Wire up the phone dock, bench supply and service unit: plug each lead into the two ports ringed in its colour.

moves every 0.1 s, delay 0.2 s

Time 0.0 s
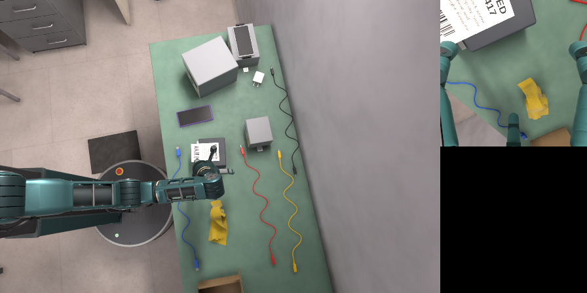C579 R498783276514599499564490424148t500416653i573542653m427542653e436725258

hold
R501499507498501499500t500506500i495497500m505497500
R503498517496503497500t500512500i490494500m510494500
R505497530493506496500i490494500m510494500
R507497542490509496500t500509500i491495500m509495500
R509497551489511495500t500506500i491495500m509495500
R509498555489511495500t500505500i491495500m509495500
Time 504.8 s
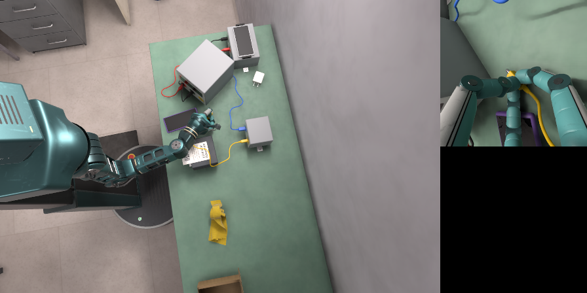C579 R497809347539573557459569440001t500501643i510506650m489507651e406776280

Rt500507496i462483463m541480458
R500499501t500507497i462483463m541480458
R500493501t500506497i462483463m541481458
R500487501t500506498i462484464m540482461
R500482500t500504499i464485468m538483464
R500483499t500502500i465486470m538483466
R500486499t500500501i466487471m537484467
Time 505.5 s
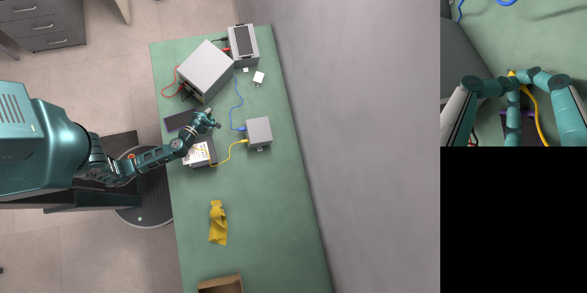C579 R497807347538573556459568440001t500501644i510506650m489507651e406776279

R500492499t500499501i467488473m535485469
R500497500t500497502i468489475m534486471
Rt500496503i469490476m534487472
Ri469490477m533487473
R500499500t500499502i468490476m534487472
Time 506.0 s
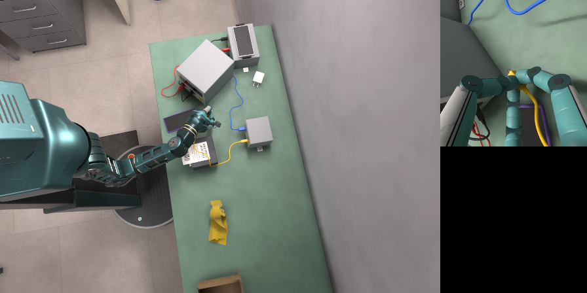C579 R497801347538573556459568440001t500499645i510506650m489507651e406776280

R500496500i469490476m534487472e500496500
R500489500t500499501i469491477m533488473e500489500
R500481500t500497501i471492479m532489475e500482500
R500475500t500495502i472493481m530490477e500479500
R500474500i473494482m530490478e501478500
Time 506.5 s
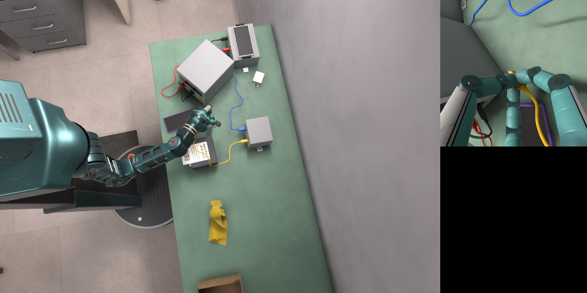C579 R497798347538573556459568440002t500497647i510506650m489507651e406774280

R500477500t500499501i471492480m531489476e500479500
R500480500t500517488i472484477m529483476e500479500
R500483500t500519486i470483475m531482474e500479500
R500490500t500515489e499484500
Rt500508495i469483474m532482472
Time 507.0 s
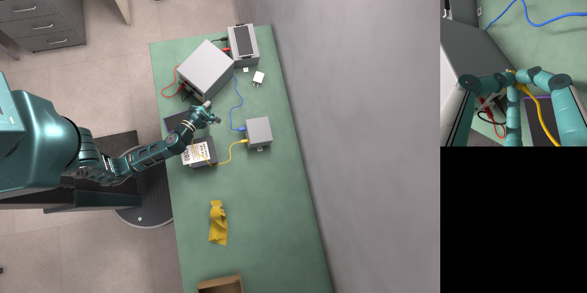C579 R497786347538573556459568440003t500496647i511506650m489506650e406763280

Ri467482471m534481469
Rt500508495i466481469m536480467
Ri466482469m536481467
Rt500507495i466482469m536481467
R499501500499501501500t500506496i466483470m536482468
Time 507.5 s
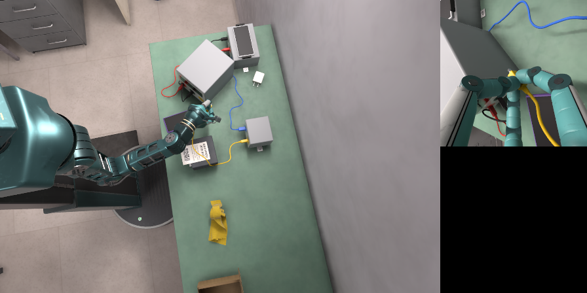C579 R497783347538573556459568440001t500501644i511506650m489506651e406759280

R497501500497503501500i466483470m536482468
R495502500495506502500t500505497i466483470m536482468
R493503499495508502500i466483470m536482467
R489506498497508501500i465484469m536483467
R486511497499509499500t500505498i465484469m537483467
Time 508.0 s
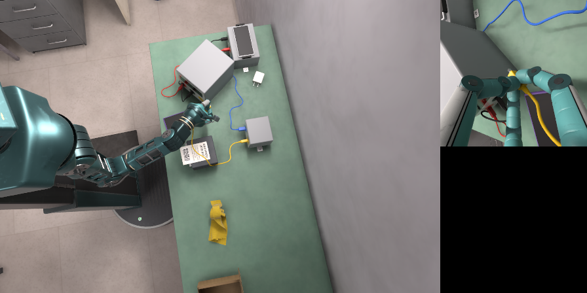C579 R495784346540577550453564439001t500501644i511506650m489506651e405759279

R485515500502508498500i465484469m537483467
R485519504505506496500t500504498i465484469m537483467
R486520508506504495500t500503498i465485470m536484468
R488518510507502494500t500502499i466486472m535485470
R487516511508501495500t500501500i466486472m535485470
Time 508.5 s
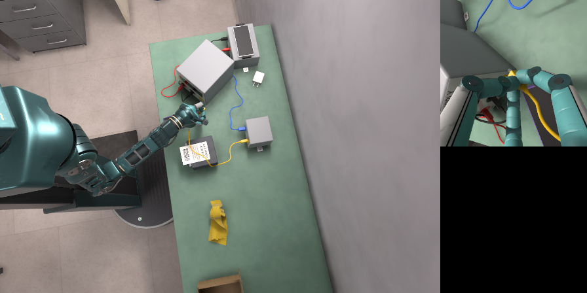C579 R488792347549574546448567448001t500501644i511506650m489506651e399757271

R484515511508500496500i465486470m537484468
R483514509507499497500i465485469m537484466
R484512506506499499500i465486470m537485468
R489507504504499500500t500500501i466486471m536485469
Ri465486470m536485468
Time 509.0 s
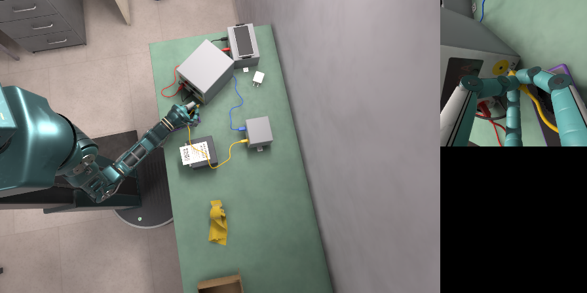C579 R481800353555563555453578458000t500500644i510506650m489506651e400756266

R499500500t500511492i470482475m532482473
R500500500m532482474
Rt500511493i470483477m531482475
hold
Rt500509494
Rt500508494i472484477m530483476
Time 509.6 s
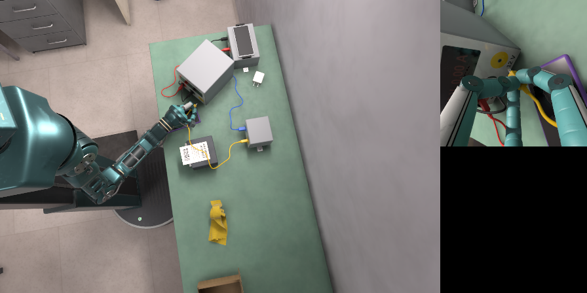C579 R478801353554562557453578459001t500501644i511506650m489507651e401756265

R501500501t500505497i475486482m526485481
R503500504501501499500t500504498i477487484m525486483
R505500506t500503499i478487485m524486484
R505501506501500499500t500502499i479488486m522487485
R505500506502500499500t500500499i482489488m520488487
R505500506501501498500t500498501i485491491m517490489
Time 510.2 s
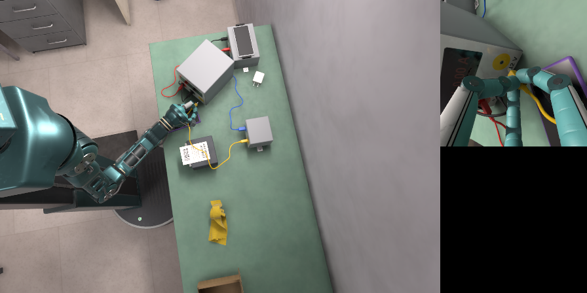C579 R480801355555561557454579460001t500501645i511506651m488507652e402756266

R503501505t500496502i488493492m514492491
R502500503t500497502i487492492m515491491
R501500501501500500500t500499501
R500500500t500501500i484491490m517490489
hold
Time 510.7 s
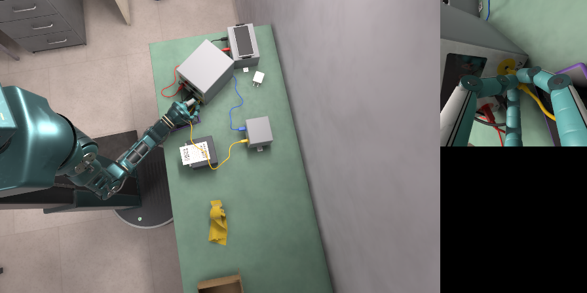C579 R482801357557559557455581461002t500498646i511507651m488507652e404757268

hold
R501500501t500499500i486492491m515491490
R502500503i487492492m514492491
R503500503t500498501i487493493m514492492
R502500503500499500500t500500501i485492491m516491490
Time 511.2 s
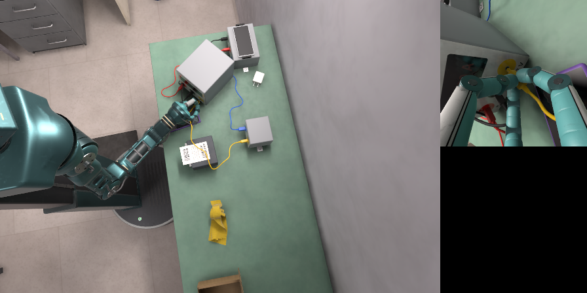C579 R482801358557558558455581462002t500498646i511507651m488507652e404757268

Rt500503498i481489488m520489487
Ri482490488
Rt500502499i484490490m518490489
Rt500500501
Rt500501500i482490488m519489487
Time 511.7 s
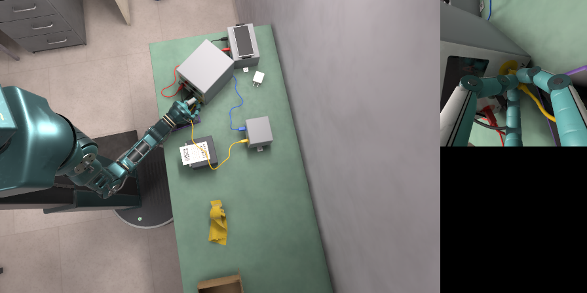C579 R483801358556559558455581462002t500499646i511506651m488507652e405758269

R501499501t500499500i484491490m518490489
Rt500498500i485492491m516491490
Rt500497501i487493492m515492491
R501500502t500500501i486492491m516491490
R502501502t500505498i481489487m521488486
Rt500507496i478488485m523487484
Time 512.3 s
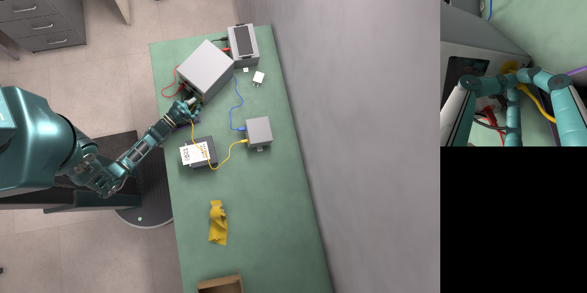C579 R483801358556559558455581462003t500497646i511507651m488507652e405758269

R503499501t500505497i480488487m521488486
R504499502t500501499i482490489m519489488
R503499503t500499501i484491490m517490489
R503499503t500498501i485492491m517491490
Ri485492491
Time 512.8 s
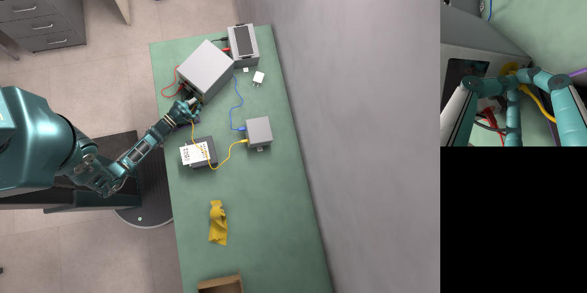C579 R483801359556559558455581462001t500499645i511506651m488507652e405758270

Rm516491490
Ri484492490m517491489
Rt500501500i483491490m518490489
Rt500502499i482490489m520489488
R502499503i481490488m521489487
Ri482490489m519490488
Rt500501499i483491489m519490488
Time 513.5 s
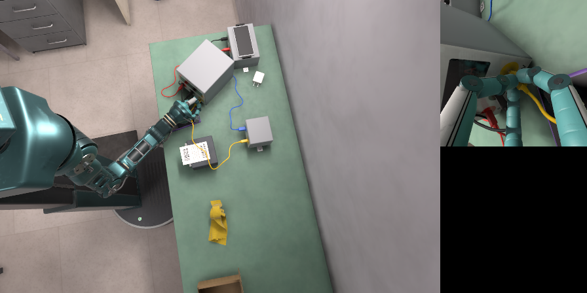C579 R483801359556559558455581462002t500498646i511506651m488507651e405758270

R502500504i483491490m518490489
R503501503t499500500i483491490
Rt500501499i481490488m520489487
R504500502t500502499i480490487m522488486
R504499503i480490487m522489486
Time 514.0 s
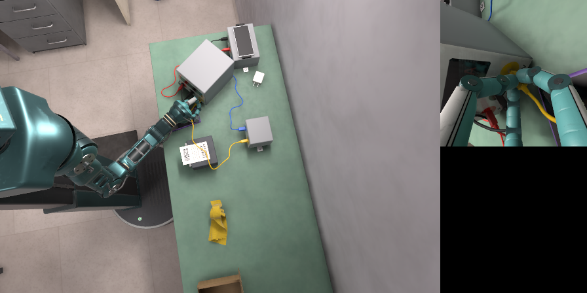C579 R483801359556559558455581462002t500498646i511506651m488507651e405758270

Rt500503499i479489486m523488485
R503499504i479489486m522488485
Rt500502499i480490487m522489486
Rt500500499i481491488m520490487
Rt500499500i482492489m519491488
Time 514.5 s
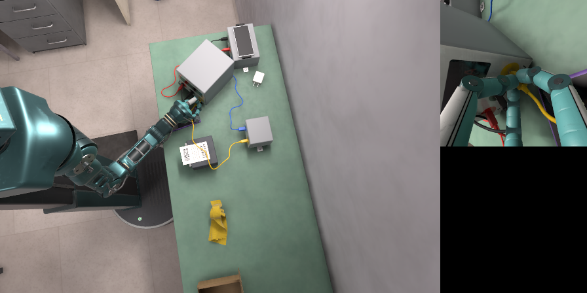C579 R483801359556559558455581462001t500499646i511506651m488507651e405758270

Ri482492490m519491489
R502500503i488495494m513494494
R501500501i497499499m503498499
R500500500i501500500m499500500
Rt500499500
Rt500498500i501501499m499501499
Rt500497500i501501499m498501499
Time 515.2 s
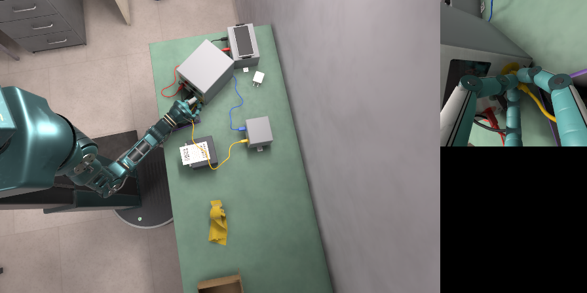C579 R483801359556559558455581462004t500498646i512507651m487507652e405758270

R499500499t500497500i502501499
R496501496500500498500m498501500
R494501494500499497500m500500501
R493502493500499497500
R493503493500499497500m501500500
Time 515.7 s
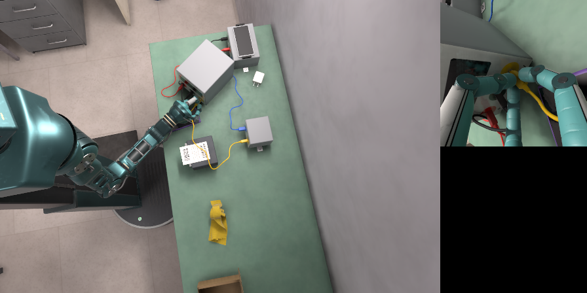C579 R483801358557558558456582462010t500495646i515509650m485509651e405758269

R493504494500499497500
R495503495i499500500
R497502497i499500501
Rt500497501
Rt500492504i500500502m499501501
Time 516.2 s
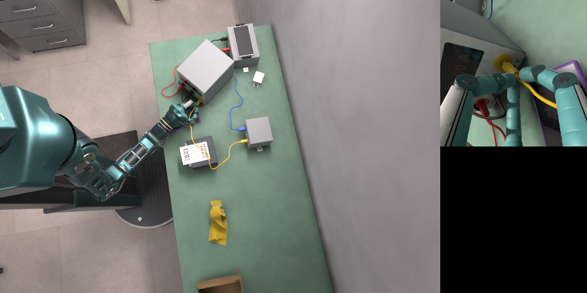C579 R480802355559555559461584461010t500494646i515509650m485508651e403757267

Rt500490505i501501502
Rt500494505i499499501m501499501
R500500499t500498503i496498500m503498500
Rt500501502i495497500m504498500
Rt500503501i495497500m504498500
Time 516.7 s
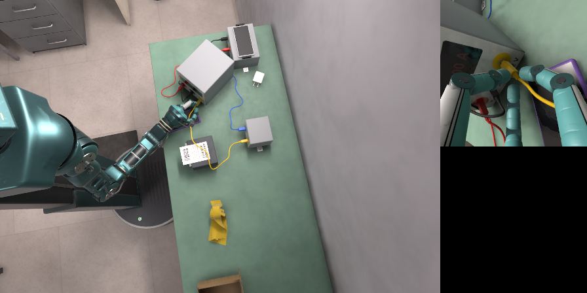C579 R479802355559555559461584461017t500485651i515509653m485509652e403757266

R500500500500500499500t500504500i495497499m504498500
Rt500505500i494497499m504498500
Ri499499499m504498500
Rt500500499m502499500
Rt500507496i490494494m509495495
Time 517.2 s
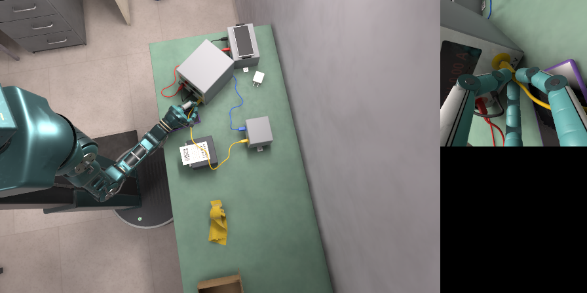C579 R479802355559555559462584461007t500488653i510506653m490506653e402757266

R500500500t500515492i479488488m518489488
Rt500516492i478487486m520489486
hold
Rt500514492i477487483m522487484
R499501499t500515491i475485481m524486482
